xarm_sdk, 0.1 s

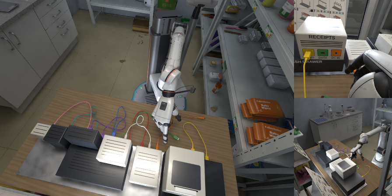R 602 -190 76, 33 30 -89, 66 -75 0, 95, tips 21 -13 176, 21 145 177, 9 62 106, -14 57 94, -30 55 84. Base. Camera 854 -434 810, -54 18 -82, 24 97 5
arm.set_servo_cartesian([601.9, -189.7, 76.4, -179.8, -26.5, 41.5])
arm.set_gripper_position(594)
arm.move_thumb(21.3, -13.1, 175.8)
arm.move_index(21.4, 144.7, 177.0)
arm.move_middle(8.8, 62.2, 106.0)
arm.move_ring(-14.0, 57.3, 93.5)
arm.move_little(-30.0, 55.2, 84.3)
base.move(0.0, 0.0, 0.0)

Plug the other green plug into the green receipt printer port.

arm.set_servo_cartesian([596.5, -189.6, 61.8, -179.8, -26.0, 41.5])
arm.set_gripper_position(457)
arm.move_thumb(21.3, 1.9, 176.8)
arm.move_index(21.4, 128.7, 178.0)
arm.move_ring(-14.1, 57.4, 93.7)
arm.move_little(-29.4, 55.9, 83.4)
